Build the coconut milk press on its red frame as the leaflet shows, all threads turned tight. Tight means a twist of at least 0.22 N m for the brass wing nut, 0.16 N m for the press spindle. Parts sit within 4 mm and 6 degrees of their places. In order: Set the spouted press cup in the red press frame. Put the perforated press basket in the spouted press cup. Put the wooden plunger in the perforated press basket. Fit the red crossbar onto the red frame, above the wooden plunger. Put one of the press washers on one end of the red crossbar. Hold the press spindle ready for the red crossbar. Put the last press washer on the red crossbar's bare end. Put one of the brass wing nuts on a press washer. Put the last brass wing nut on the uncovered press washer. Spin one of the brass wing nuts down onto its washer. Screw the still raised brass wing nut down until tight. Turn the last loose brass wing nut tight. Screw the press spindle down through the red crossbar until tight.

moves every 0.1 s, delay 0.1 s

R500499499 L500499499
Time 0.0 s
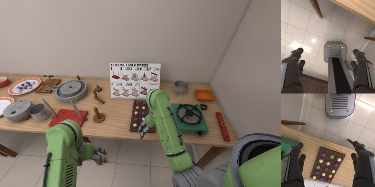C543 R517652336500600500404500471126t518426647i518574647m482574647r482426647e539617268 L440652297501600500596499530126t518574647i518426647m482426647r482574647e449616226

R500497499 L500497499
R500490499e500491500 L500491499e500491500
R501482499e500483500 L501482499e500483500
R501475499e500477500 L501475499e500479501
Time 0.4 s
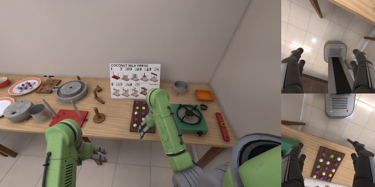C543 R517651336500600500404500471126t518426647i518574647m482574647r482426647e539617268 L440651297501600500596499530126t518574647i518426647m482426647r482574647e449617226

R500474498e500475500 L500474498e500479501
R500477499e500477500 L500476499e500478500
R500479499e500479500 L500479499e500478500
R500482499e500482500 L500483499e500480499
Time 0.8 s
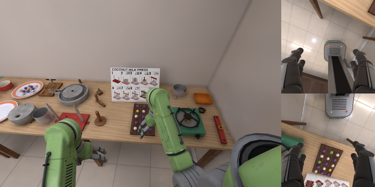C543 R517651336500600500404500471126t518426647i518574647m482574647r482426647e539617268 L440650298501600500596499529126t518574647i518426647m482426647r482574647e449617226

R500489499e500489499 L500489499e500487499
hold
hold
hold
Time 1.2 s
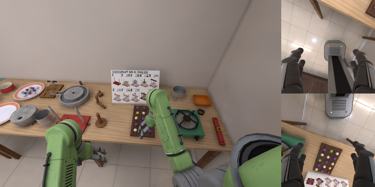C543 R517652336500600500404500471126t518426647i518574647m482574647r482426647e539616268 L440651297501600500596499530126t518574647i518426647m482426647r482574647e449616226

hold
hold
B505499500
B513497500
B521494500
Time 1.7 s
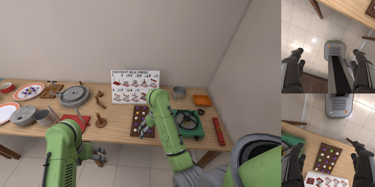C543 R517651337500600500404500471126t518426647i518574647m482574647r482426647e539616269 L440651298501600501596499529126t518574647i518426647m482426647r482574647e449616227

B528492500
B536491500
B543489500
B548487500
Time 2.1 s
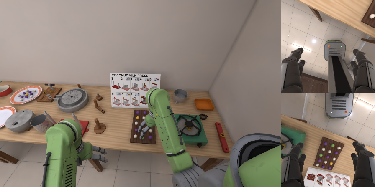C543 R517651337500600500404500471126t518426647i518574647m482574647r482426647e539616267 L440651298501600500596499529126t518574647i518426647m482426647r482574647e449616225

B552486500
B555486500
B556486500
B557485500
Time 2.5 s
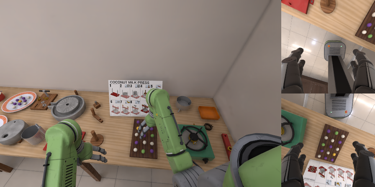C543 R517651336500600500404500471126t518426647i518574647m482574647r482426647e539616265 L440651298501600500596499529126t518574647i518426647m482426647r482574647e449616223

B557485500
B556486500
B553487500
B548487500
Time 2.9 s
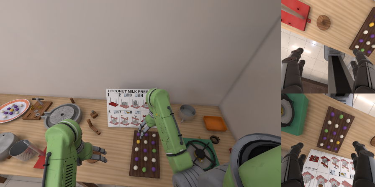C543 R517651336500600500404500471126t518426647i518574647m482574647r482426647e539616265 L440651297501600500596499529126t518574647i518426647m482426647r482574647e449616222

B543488500
B537490500
B531492499
B523494499
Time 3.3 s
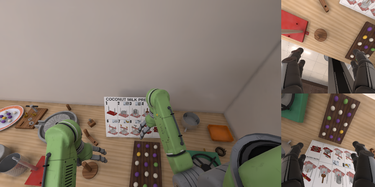C543 R517651335500600500404500471126t518426647i518574647m482574647r482426647e539616265 L440651297501600500596499530126t518574647i518426647m482426647r482574647e449616223

B515496500
B507498501
hold
hold
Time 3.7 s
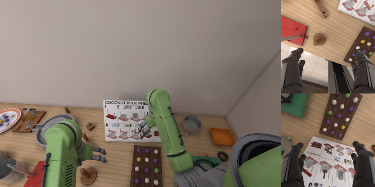C543 R517651335500600500404500471126t518426647i518574647m482574647r482426647e540616266 L440651296501600500596499529126t518574647i518426647m482426647r482574647e449615224

hold
hold
hold
hold
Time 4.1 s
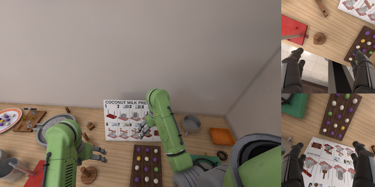C543 R517651337500600500404500471126t518426647i518574647m482574647r482426647e539616269 L440651298501600500596499529126t518574647i518426647m482426647r482574647e449616227

hold
hold
hold
R514504504
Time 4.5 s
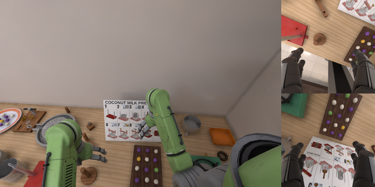C543 R517651336500600500404500471126t518426647i518574647m482574647r482426647e539616268 L440651297501600500596499529126t518574647i518426647m482426647r482574647e449616226

R529510513
R541515519500501500500
R549518522
R553520524500501500500e508507514
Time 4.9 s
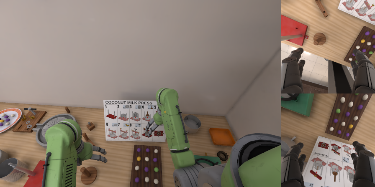C543 R530656343500600499404500472126t518426647i518574647m482574647r482426647e541619271 L440651297501600500596499529126t518574647i518426647m482426647r482574647e449616226

R553520524501502500500e510505517
R553519523501502499500
R553519523501502499500
R552520525
